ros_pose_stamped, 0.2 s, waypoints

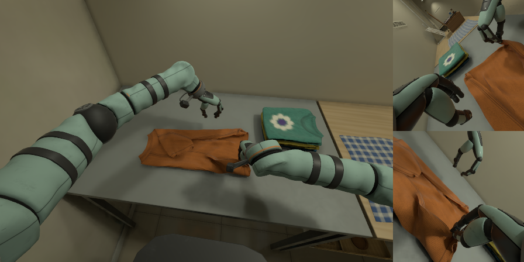R 434 -95 67, -1 0 -100, 100 8 0, 0, tips 12 43 101, 18 45 105, 1 43 104. L 595 27 102, 0 0 -100, -21 98 0, 26, tips 13 -20 104, 18 -59 105, 3 -59 105. Base. Head 8 46. Camera 121 11 595, 62 10 -78, 14 -99 -1
right_pose: {position: {x: 0.4343, y: -0.0954, z: 0.0666}, orientation: {x: -0.677, y: -0.736, z: 0.001, w: 0.002}}
right_gripper: {position: 0.0000}
right_thumb: {thumb_x: 0.0118, thumb_y: 0.0426, thumb_z: 0.1010}
right_index: {index_x: 0.0182, index_y: 0.0446, index_z: 0.1054}
right_middle: {middle_x: 0.0012, middle_y: 0.0430, middle_z: 0.1039}
left_pose: {position: {x: 0.5951, y: 0.0272, z: 0.1018}, orientation: {x: -0.105, y: 0.994, z: -0.002, w: 0.002}}
left_gripper: {position: 0.0256}
left_thumb: {thumb_x: 0.0127, thumb_y: -0.0204, thumb_z: 0.1043}
left_index: {index_x: 0.0180, index_y: -0.0586, index_z: 0.1053}
left_middle: {middle_x: 0.0032, middle_y: -0.0587, middle_z: 0.1049}
base: {forward: 0.0000, left: 0.0000, turn_left: 0.000}
head: {pan: 0.139, tilt: 0.803}

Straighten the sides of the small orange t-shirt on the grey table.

right_pose: {position: {x: 0.4601, y: -0.0986, z: 0.0465}, orientation: {x: -0.657, y: -0.754, z: 0.000, w: 0.001}}
right_thumb: {thumb_x: 0.0178, thumb_y: 0.0676, thumb_z: 0.0838}
right_index: {index_x: 0.0156, index_y: 0.0208, index_z: 0.0913}
right_middle: {middle_x: 0.0038, middle_y: 0.0341, middle_z: 0.0984}
left_pose: {position: {x: 0.5952, y: 0.0263, z: 0.1023}, orientation: {x: -0.109, y: 0.994, z: -0.004, w: 0.002}}
left_gripper: {position: 0.0247}
left_thumb: {thumb_x: 0.0128, thumb_y: -0.0203, thumb_z: 0.1043}
left_index: {index_x: 0.0177, index_y: -0.0578, index_z: 0.1052}
left_middle: {middle_x: 0.0029, middle_y: -0.0583, middle_z: 0.1049}
base: {forward: 0.0000, left: 0.0001, turn_left: 0.000}
head: {pan: 0.124, tilt: 0.804}
